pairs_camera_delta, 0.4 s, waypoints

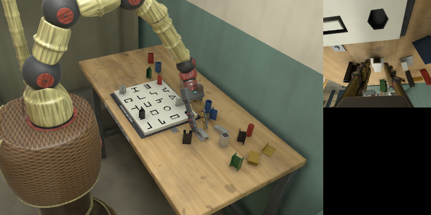R 168 81 1281, 22 97 4, 90 -22 36, 40. Base. Camera 876, 4 -79 -61

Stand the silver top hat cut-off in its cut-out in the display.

position x=+2 y=+5 z=+0 rotation rx=+0.1 ry=+0.1 rz=-0.2 grip=-32
